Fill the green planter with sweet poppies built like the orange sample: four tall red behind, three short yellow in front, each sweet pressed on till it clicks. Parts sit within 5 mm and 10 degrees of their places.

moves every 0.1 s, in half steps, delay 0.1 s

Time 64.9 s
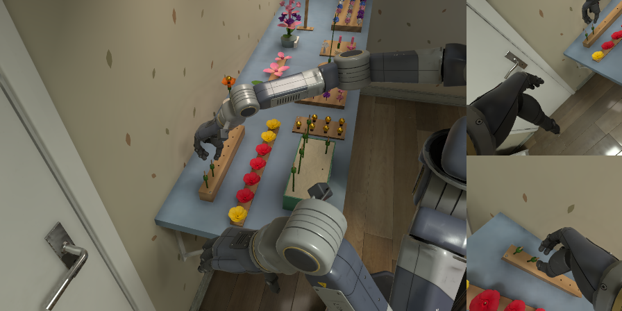C543 R473687450500600500405500532019t515530624i524564625m506564625r490540566l479539559e575628463 L497644331500600500583500445096t515512623i521394624m504394625r487393622l472396602e551657291

R504526501
R504538499
R504540499
R504532501
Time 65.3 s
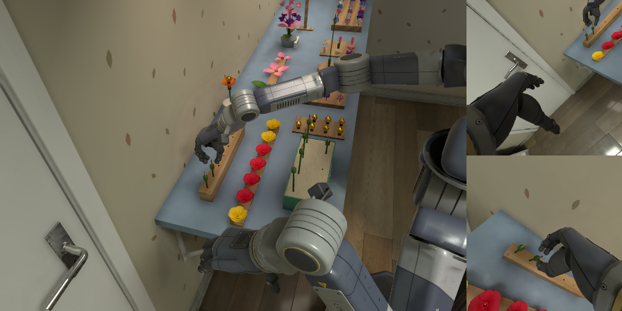C543 R474692450500600500405500532019t515530624i524564625m506564625r490540566l479539559e575631462 L497644331500600500583500445096t515512623i521394624m504394625r487393622l472396602e551657291

R504522499
R502510502
hold
hold
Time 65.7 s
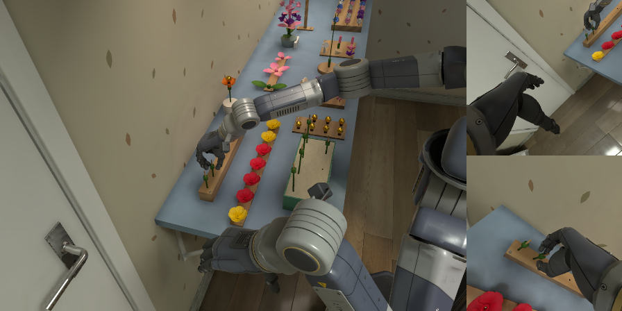C543 R474697450500600500405500532019t515530624i524564625m506564625r490540566l479539559e575633460 L497644331500600500583500445096t515512623i521394624m504394625r487393622l472396602e551657291

R504498499t500503500i500497500m500496500
Rt500504500i500496500m500495500
hold
Rt500504500i500496500m500495500
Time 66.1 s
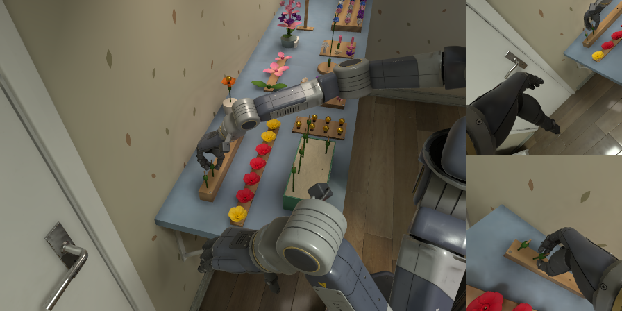C543 R474698450500600500405500532013t515533624i524561625m506560625r490540566l479539559e575633460 L497644331500600500583500445096t515512623i521394624m504394625r487393622l472396602e551657291

Rt500503500i500496500m500495500
Rt500503500i500496500m500495500
Rt500501500i499500500m500499500
hold
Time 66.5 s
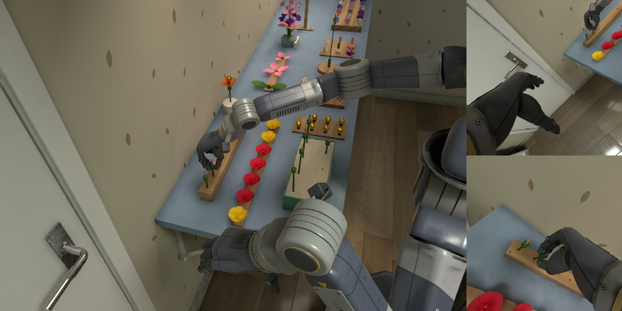C543 R474697450500600500405500532007t515534625i524557625m506556626r490540566l479539559e575633460 L497644331500600500583500445096t515512623i521394624m504394625r487393622l472396602e551657291

Rr500500499l500500499
Rm500500499
hold
hold
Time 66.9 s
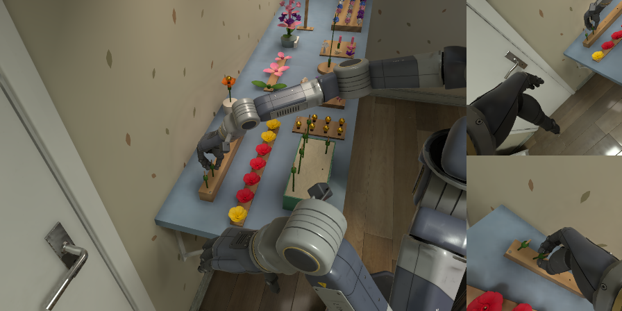C543 R474697450500600500405500532008t515534625i523559625m506557625r490540565l479539558e575633460 L497644331500600500583500445096t515512623i521394624m504394625r487393622l472396602e551657291

hold
hold
R504498501
hold
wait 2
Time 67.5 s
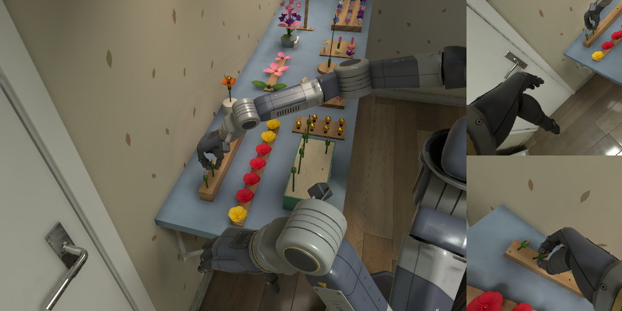C543 R474697450500600500405500532009t515534625i523559625m506557625r490540565l479539558e575633460 L497644331500600500583500445096t515512623i521394624m504394625r487393622l472396602e551657291

R504480499e497486507
R504460499
R502444502
R506438501
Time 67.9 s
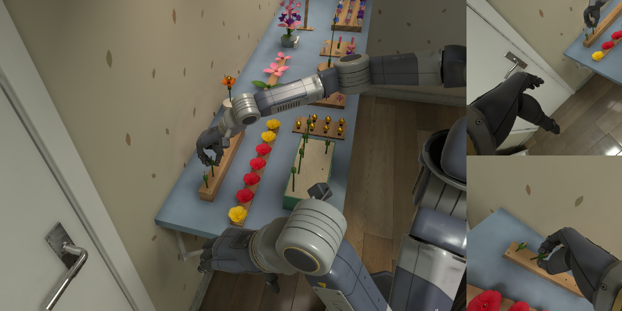C543 R474692450500600500405500532009t515534625i523559625m506557625r490540565l479539558e575631462 L497644331500600500583500445096t515512623i521394624m504394625r487393622l472396602e551657291

R516438501
R531442503
R554438508e531480554
R572434509e544478564
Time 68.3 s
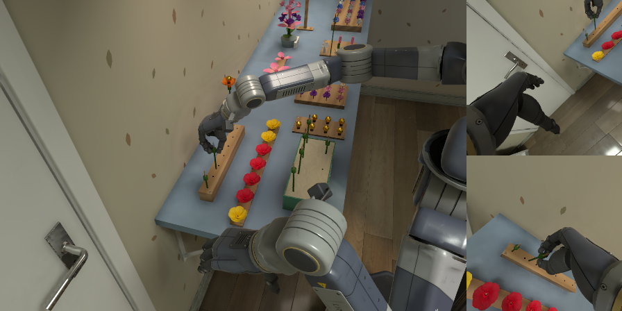C543 R478679451500600500405500532009t515534625i523559625m506557625r490540565l479539558e577627468 L497644330500600500583500445096t515512623i521394624m504394625r487393622l472396602e551657291

R584436509e550480563
R590442506
R596450505
R598456505
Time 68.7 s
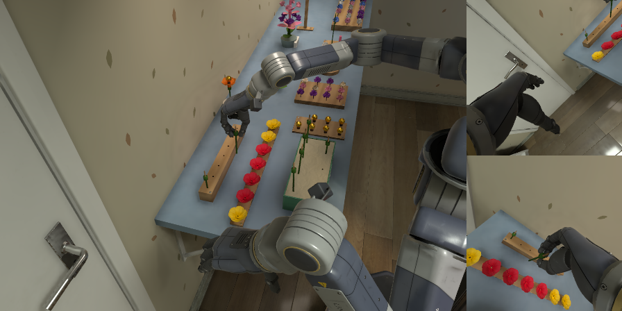C543 R497665452499600500405499532009t515534625i523559625m506557625r490540565l479539558e589623483 L497644331500600500583500445096t515512623i521394624m504394625r487393622l472396602e551657291

R602466502e561494543
R605476500e565498538
R607488498e568506534
R607500496e569512528
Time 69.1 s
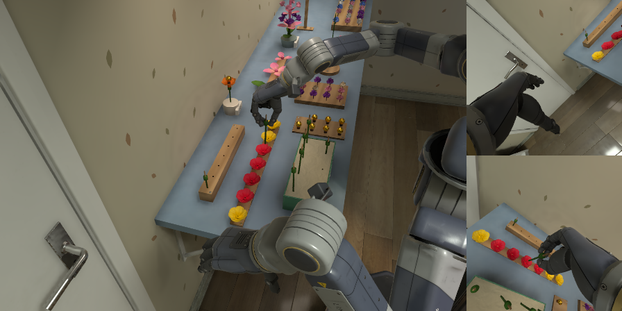C543 R519659453499600500405499532009t515534625i523559625m506557625r490540565l479539558e603622493 L497644331500600500583500445096t515512623i521394624m504394625r487393622l472396602e551657291

R606518492e572518523
R602532490
R595544487
R589554484
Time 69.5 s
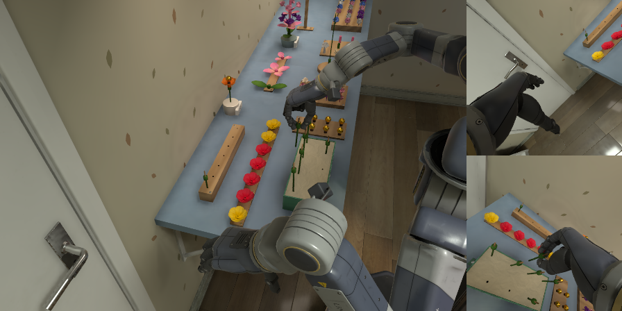C543 R541664451499600500405499532009t515534625i523559625m506557625r490540565l479539558e619626498 L497644331500600500583500445096t515512623i521394624m504394625r487393622l472396602e551657291

R576562482e564534498
R564562482
R547548487
R529532491
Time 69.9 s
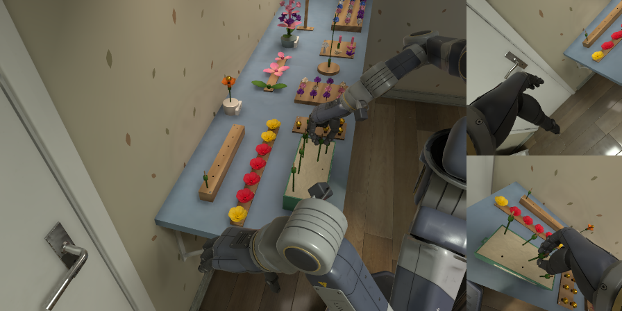C543 R557677448500600500405500532009t515534625i523559625m506557625r490540565l479539558e634634497 L497644331500600500583500445096t515512623i521394624m504394625r487393622l472396602e551657291

R514516496
hold
hold
hold
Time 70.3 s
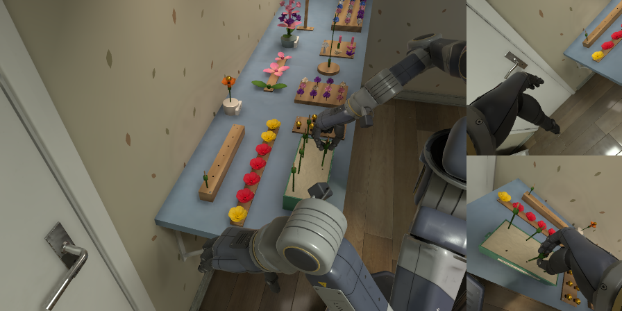C543 R559680447500600500405500532009t515534625i523559625m506557625r490540565l479539558e638637496 L497644331500600500583500445096t515512623i521394624m504394625r487393622l472396602e551657291

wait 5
R502500500
hold
R502500500
hold
R502500500
hold
R502500500
R504504497
R506508497
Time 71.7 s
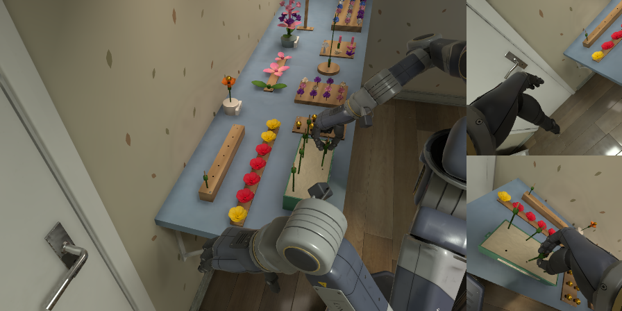C543 R559680447500600500405500532009t515534625i523559625m506557625r490540565l479539558e638637496 L497644331500600500583500445096t515512623i521394624m504394625r487393622l472396602e551657291

R506508497
R504508499
R502508500
R502508500
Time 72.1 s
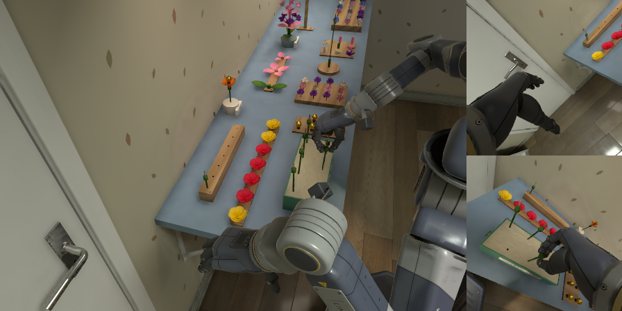C543 R560682446500600500405500532009t515534625i523559625m506557625r490540565l479539558e638638496 L497644331500600500583500445096t515512623i521394624m504394625r487393622l472396602e551657291

hold
hold
hold
R502510500
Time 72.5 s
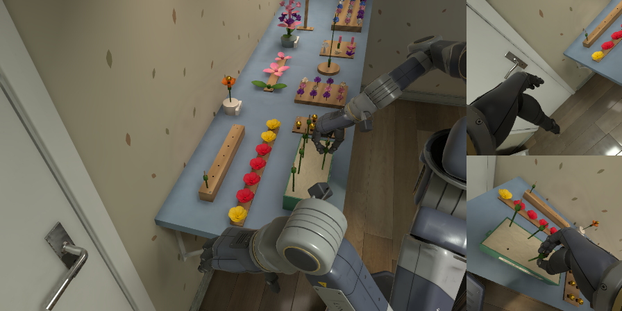C543 R560683446500600500405500532009t515534625i523559625m506557625r490540565l479539558e639638496 L497644331500600500583500445096t515512623i521394624m504394625r487393622l472396602e551657291

R502520500
R500530502e506506497
R500534502e506506497
R502528502
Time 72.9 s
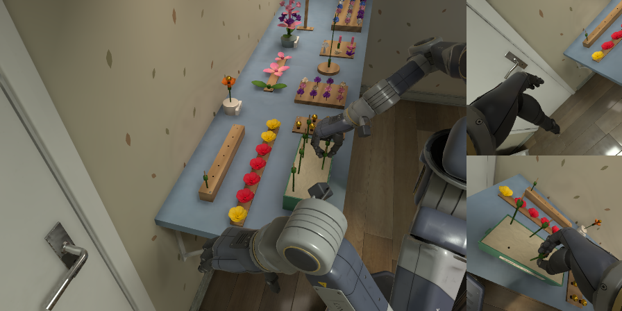C543 R559688447500600500405500532009t515534625i523559625m506557625r490540565l479539558e640640495 L497644331500600500583500445096t515512623i521394624m504394625r487393622l472396602e551657291

R502518500
Rt500501500
Rt500499500i500501500m500501500
Rt500497500i500503500m500503500
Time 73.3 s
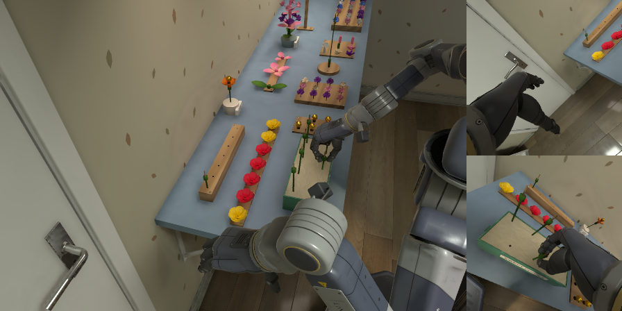C543 R559692447500600500405500532009t515534625i523559625m506557625r490540565l479539558e641641495 L497644331500600500583500445096t515512623i521394624m504394625r487393622l472396602e551657291

R502500500t500496500i500504500m500504500
Rt500495500i500504500m500506500
Rt500497500r500500501l500500501
hold
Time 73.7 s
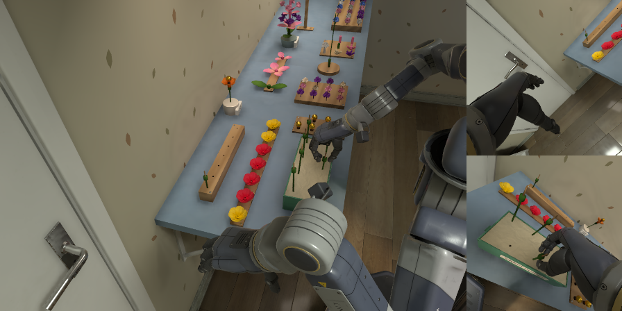C543 R559692447500600500405500532018t515530625i523563625m506562625r490540565l479539558e641641494 L497644331500600500583500445096t515512623i521394624m504394625r487393622l472396602e551657291

hold
hold
R502480500
R502458500
R500432500
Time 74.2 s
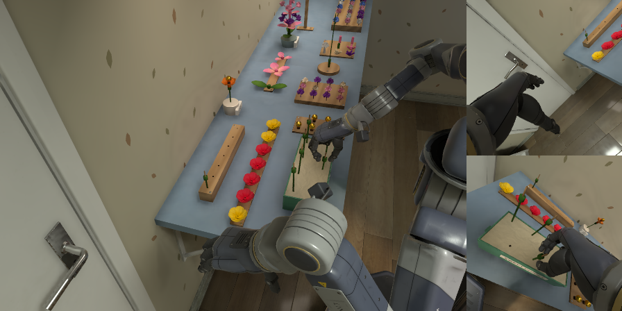C543 R559690447500600500405500532020t515529625i523564625m506564625r490540566l479539559e640641495 L497644331500600500583500445096t515512623i521394624m504394625r487393622l472396602e551657291

R492414499e466464515
R471414498e442460515
R447424496e418464505
R420448492e406474496
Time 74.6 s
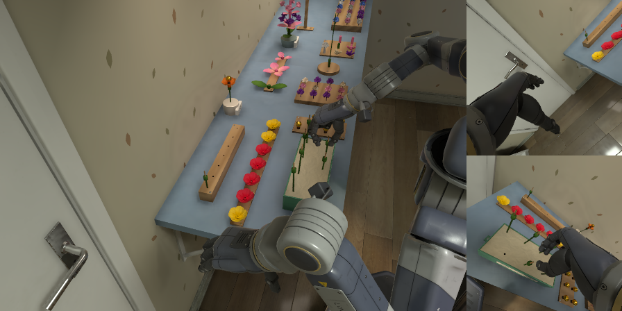C543 R556674447500600500405500532020t515529625i523564625m506564625r490540566l479539559e633634497 L497644331500600500583500445096t515512623i521394624m504394625r487393622l472396602e551657291

R403472489e405480486
R397492490e411486477
R395504490e419492472
R397514492e426496467
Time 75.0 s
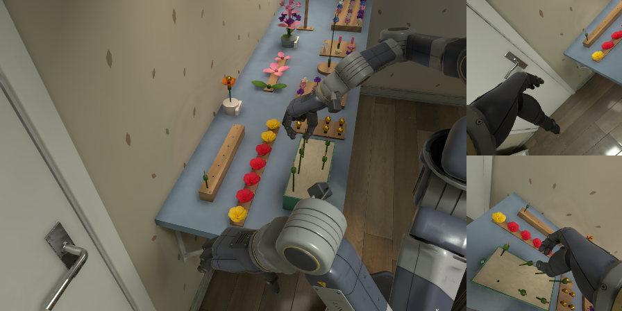C543 R536666445501600500405501532020t515529625i523564625m506564625r490540566l479539559e612629495 L497644331500600500583500445096t515512623i521394624m504394625r487393622l472396602e551657291

R397522492e432498464
R398526494e433502458
R400530493e436502455
R400534493e438500451
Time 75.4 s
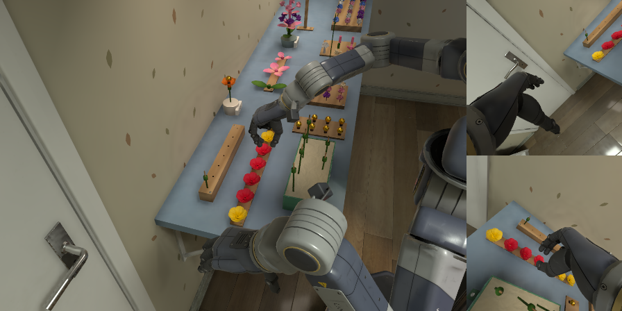C543 R512670442501600500405501532020t515529625i523564625m506564625r490540566l479539559e596628486 L497644331500600500583500445096t515512623i521394624m504394625r487393622l472396602e551657291

R400536493e438502443
R402538495e440502437
R404540495e440500428
R408538496
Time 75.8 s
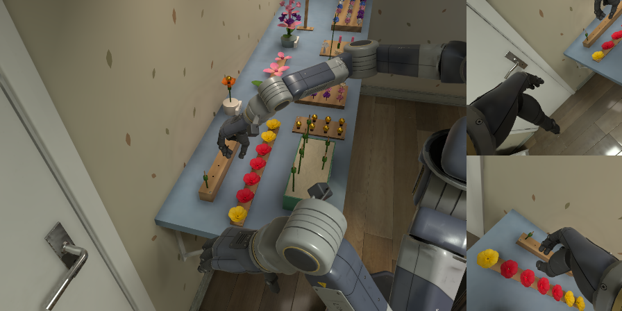C543 R490678440501600499405501532020t515529625i523564625m506564625r490540566l479539559e582628474 L497644331500600500583500445096t515512623i521394624m504394625r487393622l472396602e551657291

R417534497
R437526500
R460518502
R483510505
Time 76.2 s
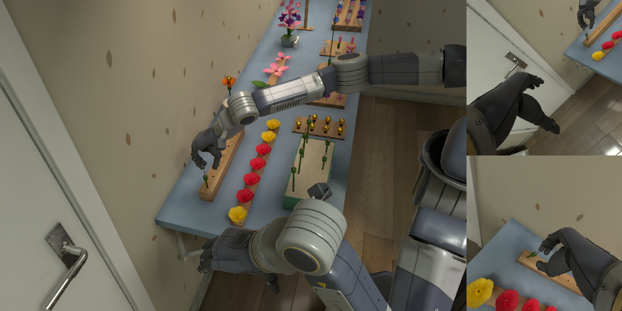C543 R471685438501600499405501532020t515529625i523564625m506564625r490540566l479539559e571627456 L497644330500600500583500445096t515512623i521394624m504394625r487393622l472396602e551657291

hold
hold
hold
hold
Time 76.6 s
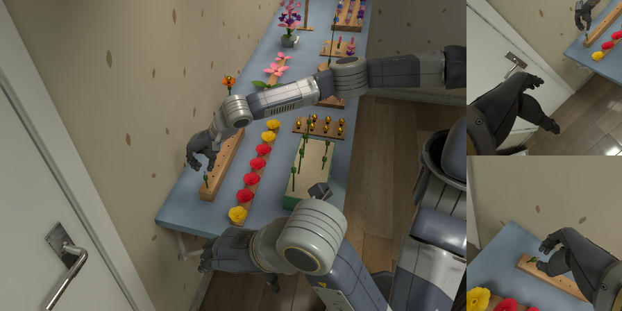C543 R469687438500600500405500532020t515529625i523564625m506564625r490540566l479539559e569627453 L497644331500600500583500445096t515512623i521394624m504394625r487393622l472396602e551657291

hold
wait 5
R504496499
hold
hold
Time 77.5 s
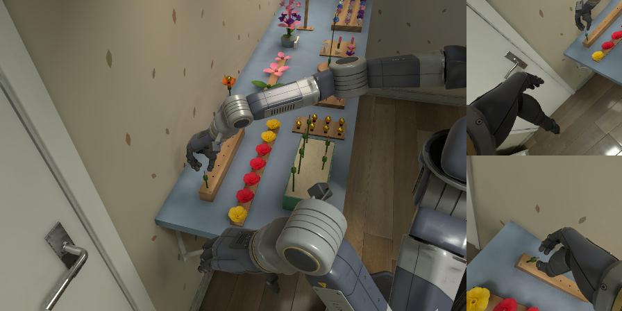C543 R469687438500600500405500532020t515529625i523564625m506564625r490540566l479539559e570627453 L497644331500600500583500445096t515512623i521394624m504394625r487393622l472396602e551657291

R504498501
hold
R504500501
R504512499
R504526499
R504536499
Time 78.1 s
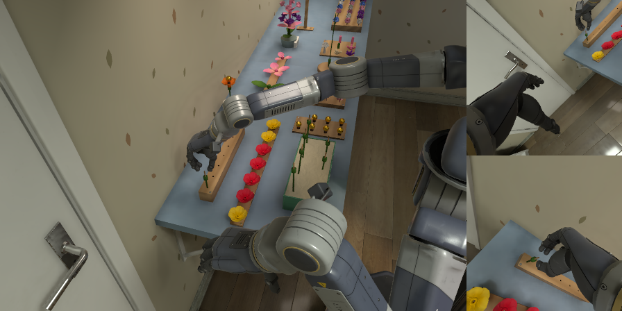C543 R469688438500600500405500532020t515529625i523564625m506564625r490540566l479539559e570628453 L497644331500600500583500445096t515512623i521394624m504394625r487393622l472396602e551657291

R504540501
R504534501
R504522501
hold
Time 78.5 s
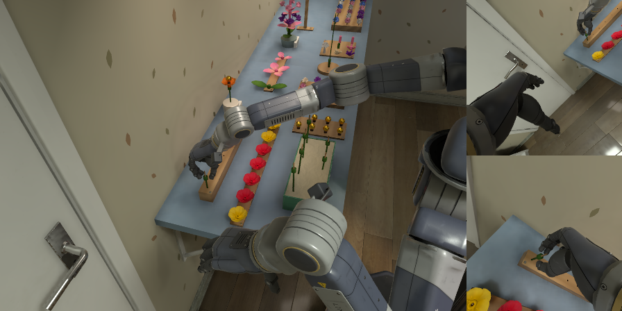C543 R469696438500600500405500532020t515529625i523564625m506564625r490540566l479539559e570631450 L497644331500600500583500445096t515512623i521394624m504394625r487393622l472396602e551657291

R504502499
hold
Rt500506500i500495500m500495500
hold
Rt500506500i500495500
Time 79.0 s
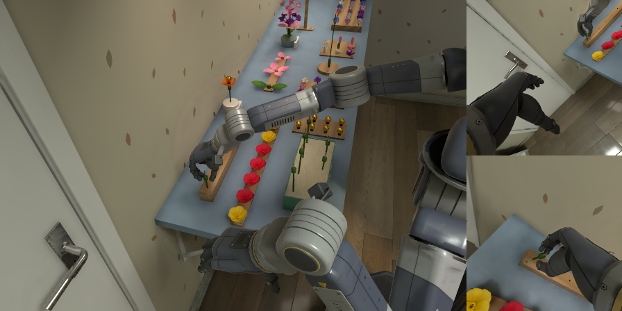C543 R469698438500600500405500532018t515530625i523563626m506563625r490540566l479539559e570632450 L497644331500600500583500445096t515512623i521394624m504394625r487393622l472396602e551657291

Rt500505500i500494500m500495500
Rt500501500i500499500m500495500
Rm500495500
Rt500504499i500497499m500500499
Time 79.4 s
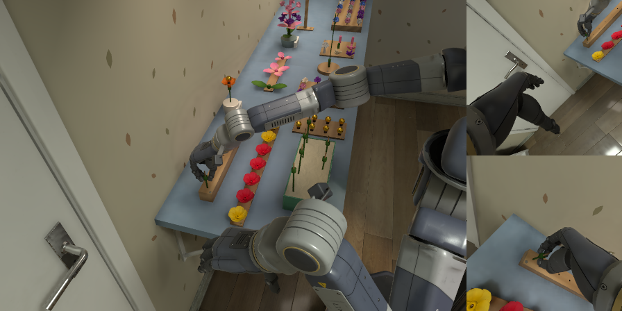C543 R469698438500600500405500532008t515535625i524558626m506557625r490540566l479539559e570632450 L497644331500600500583500445096t515512623i521394624m504394625r487393622l472396602e551657291

Rt500504499i500496499m500502500
Rm500502500r500500499l500500499
Rm499500500
hold
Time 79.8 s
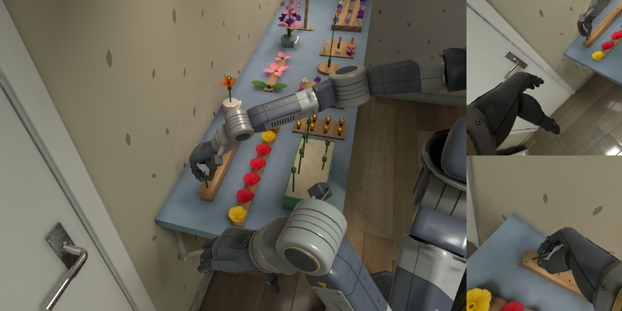C543 R469698438500600500405500532007t514535625i524558626m506558625r490540565l479539559e570632450 L497644331500600500583500445096t515512623i521394624m504394625r487393622l472396602e551657291

hold
R504478499
R504458499
R502444502e499472516
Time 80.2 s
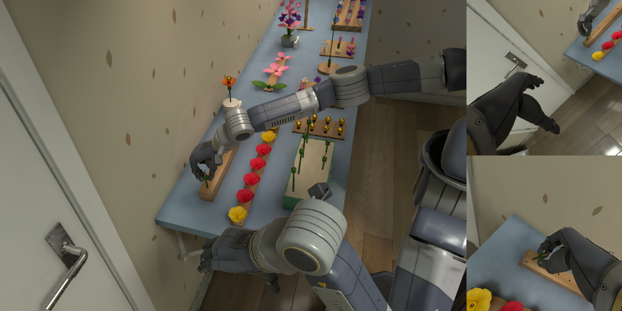C543 R469696438500600500405500532007t514535625i524558626m506557625r490540565l478539558e570631450 L497644331500600500583500445096t515512623i521394624m504394625r487393622l472396602e551657291

R506440501
R522442501
R542448499
R568448497
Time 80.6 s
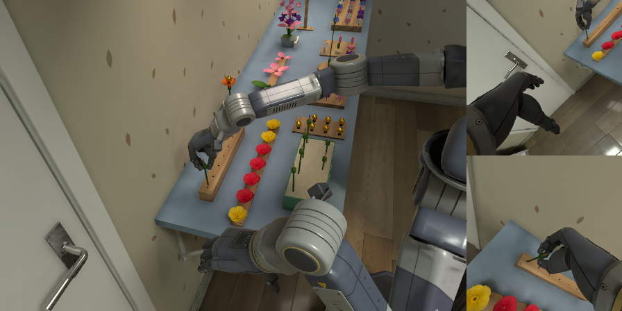C543 R470685438500600500405500532007t514535625i524558626m506557625r490540565l478539558e571626457 L497644330500600500583500445096t515512623i521394624m504394625r487393622l472396602e551657291

R590446494e542492574
R602450494e548492572
R604456494e548496561
R606462492e549496555
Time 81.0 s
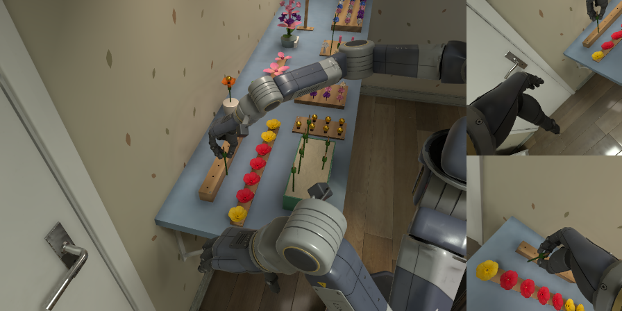C543 R485674437499600500405499532007t514535625i524558626m506557625r490540565l478539558e580625473 L497644331500600500583500445096t515512623i521394624m504394625r487393622l472396602e551657291

R608468491
R610476491
R612482489e548506537
R614492488e550506535
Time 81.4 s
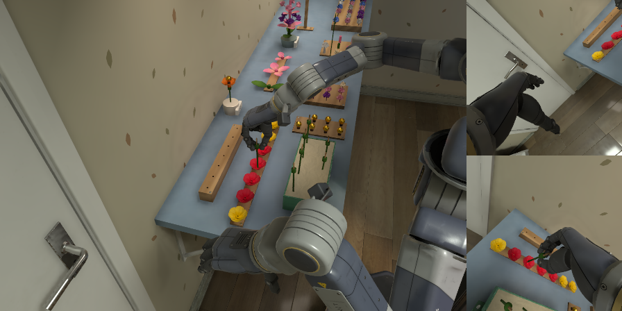C543 R512666436499600500405499532007t514535625i524558626m506557625r490540565l478539558e592626484 L497644330500600500583500445096t515512623i521394624m504394625r487393622l472396602e551657291

R613502486e547512527
R609518485e548524521
R603534486e547528515
R591550484e544532509
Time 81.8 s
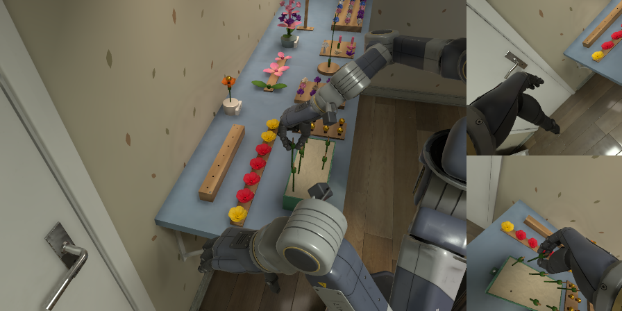C543 R536666433499600500405499532007t514535625i524558626m506557625r490540565l478539558e603629490 L497644331500600500583500445096t515512623i521394624m504394625r487393622l472396602e551657291

R574558484e539534504
R551552488e528528500
R529538491e516518500
R514520496
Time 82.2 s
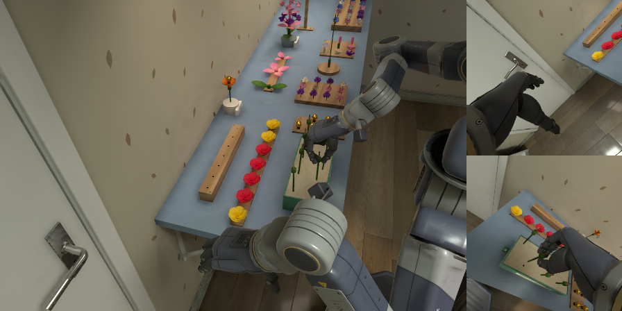C543 R552677430500600500405500532007t514535625i524558626m506557625r490540565l478539558e611636492 L497644331500600500583500445096t515512623i521394624m504394625r487393622l472396602e551657291

hold
hold
hold
hold
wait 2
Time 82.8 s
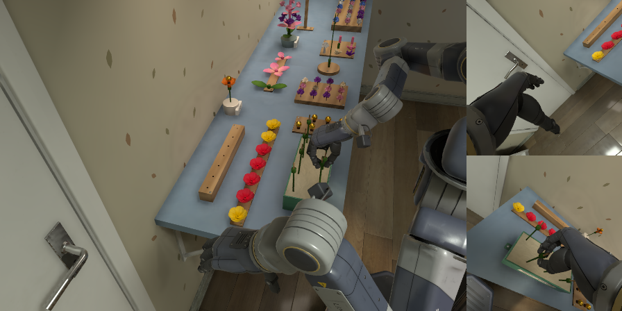C543 R553680429500600500405500532007t514535625i524558626m506557625r490540565l478539558e612637492 L497644331500600500583500445096t515512623i521394624m504394625r487393622l472396602e551657291

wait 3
R502500500
hold
hold
R502504502
R501508504
R503508504
R502508502
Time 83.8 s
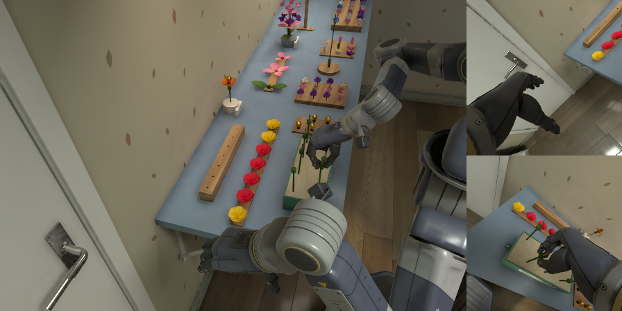C543 R553681430500600500405500532007t514535625i524558626m506557625r490540565l478539558e613637492 L497644331500600500583500445096t515512623i521394624m504394625r487393622l472396602e551657291

R502508500
R502508500
hold
hold
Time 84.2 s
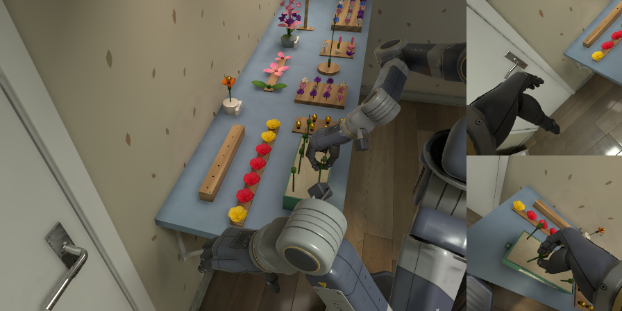C543 R553683430500600500405500532007t514535625i524558626m506557625r490540565l478539558e613638492 L497644331500600500583500445096t515512623i521394624m504394625r487393622l472396602e551657291

hold
R504510499
R506520497
R506528497
